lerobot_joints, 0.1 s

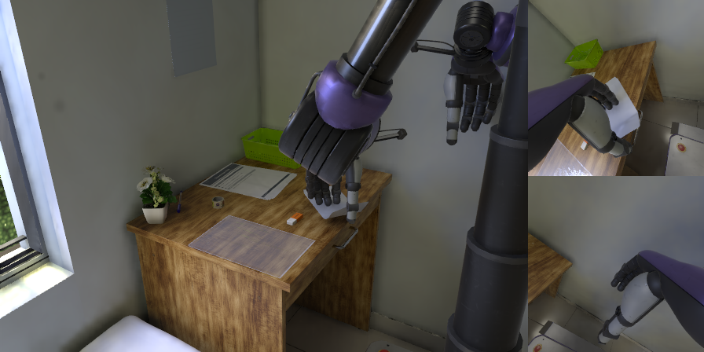R joints -39 1 -30 141 -57 -112 96, 205 -329 1017, 0 0 -100, 3 -100 0, 118, tips 16 -21 214, 37 123 219, 7 123 219, -22 124 213, -48 128 191. L joints 28 10 -82 86 9 -55 41, 461 -129 782, -9 6 -99, -73 68 10, 118, tips 21 -3 217, 37 -148 219, 7 -147 218, -22 -151 213, -48 -155 191. Torso joints 806. Camera -24 1036 1445, 50 -76 -41, -84 -54 -2
{"right_j1.pos": -38.8, "right_j2.pos": 0.7, "right_j3.pos": -29.9, "right_j4.pos": 140.5, "right_j5.pos": -56.9, "right_j6.pos": -111.8, "right_j7.pos": 95.8, "right_grip.pos": 70, "right_thumb_x.pos": 15.8, "right_thumb_y.pos": -21.3, "right_thumb_z.pos": 214.1, "right_index_x.pos": 36.6, "right_index_y.pos": 122.9, "right_index_z.pos": 219.2, "right_middle_x.pos": 7.2, "right_middle_y.pos": 123.3, "right_middle_z.pos": 219.5, "right_ring_x.pos": -21.7, "right_ring_y.pos": 124.2, "right_ring_z.pos": 212.8, "right_little_x.pos": -48.2, "right_little_y.pos": 128.1, "right_little_z.pos": 191.3, "left_j1.pos": 27.6, "left_j2.pos": 10.3, "left_j3.pos": -82.2, "left_j4.pos": 85.7, "left_j5.pos": 9.0, "left_j6.pos": -55.2, "left_j7.pos": 41.4, "left_grip.pos": 70, "left_thumb_x.pos": 20.9, "left_thumb_y.pos": -3.4, "left_thumb_z.pos": 217.4, "left_index_x.pos": 36.8, "left_index_y.pos": -147.8, "left_index_z.pos": 219.1, "left_middle_x.pos": 6.9, "left_middle_y.pos": -147.3, "left_middle_z.pos": 218.4, "left_ring_x.pos": -21.5, "left_ring_y.pos": -151.2, "left_ring_z.pos": 213.0, "left_little_x.pos": -47.7, "left_little_y.pos": -154.6, "left_little_z.pos": 191.3, "t1.pos": 805.7}

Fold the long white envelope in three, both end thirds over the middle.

{"right_j1.pos": -38.8, "right_j2.pos": 0.6, "right_j3.pos": -29.9, "right_j4.pos": 140.6, "right_j5.pos": -56.9, "right_j6.pos": -112.0, "right_j7.pos": 95.6, "right_grip.pos": 70, "right_thumb_x.pos": 15.7, "right_thumb_y.pos": -21.5, "right_thumb_z.pos": 214.6, "right_index_x.pos": 36.5, "right_index_y.pos": 123.6, "right_index_z.pos": 219.7, "right_middle_x.pos": 7.2, "right_middle_y.pos": 123.5, "right_middle_z.pos": 219.5, "right_ring_x.pos": -21.8, "right_ring_y.pos": 124.3, "right_ring_z.pos": 212.8, "right_little_x.pos": -48.2, "right_little_y.pos": 128.0, "right_little_z.pos": 191.3, "left_j1.pos": 29.2, "left_j2.pos": 8.7, "left_j3.pos": -82.1, "left_j4.pos": 83.6, "left_j5.pos": 13.1, "left_j6.pos": -56.9, "left_j7.pos": 39.7, "left_grip.pos": 72, "left_thumb_x.pos": 20.9, "left_thumb_y.pos": -2.7, "left_thumb_z.pos": 217.4, "left_index_x.pos": 36.5, "left_index_y.pos": -150.2, "left_index_z.pos": 219.2, "left_middle_x.pos": 6.9, "left_middle_y.pos": -149.8, "left_middle_z.pos": 219.6, "left_ring_x.pos": -21.6, "left_ring_y.pos": -151.3, "left_ring_z.pos": 213.0, "left_little_x.pos": -48.0, "left_little_y.pos": -154.2, "left_little_z.pos": 191.4, "t1.pos": 805.4}
